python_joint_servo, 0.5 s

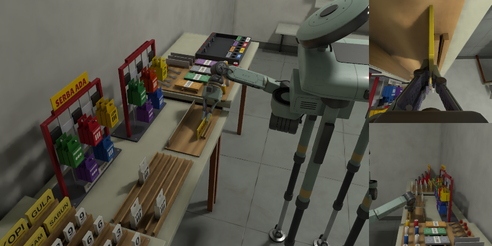R joints 99 76 -74 120 -56 87 -56, 565 -110 818, 12 70 -71, -99 16 0, 3. Torso joints 529. Base. Camera 368 1159 1729, 18 -79 -59, -97 -23 0
arm.servo_j([1.729, 1.321, -1.297, 2.093, -0.977, 1.514, -0.984])
arm.gripper.move(0.003)
torso.move(0.529)
base.move(0.000, 0.000, 0.000)

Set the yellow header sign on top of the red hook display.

arm.servo_j([1.707, 1.359, -1.243, 2.079, -0.929, 1.527, -0.953])
arm.gripper.move(0.001)
